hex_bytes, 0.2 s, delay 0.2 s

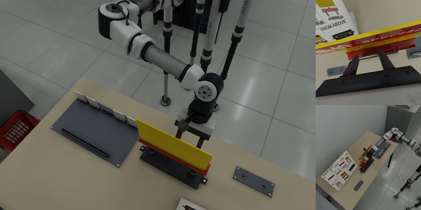R 73 656 262, -21 91 -36, -87 -1 49, 57. Base. Camera 869, -3 84 54, 100 3 0

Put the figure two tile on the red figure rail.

83883C7678008008007B6800800800
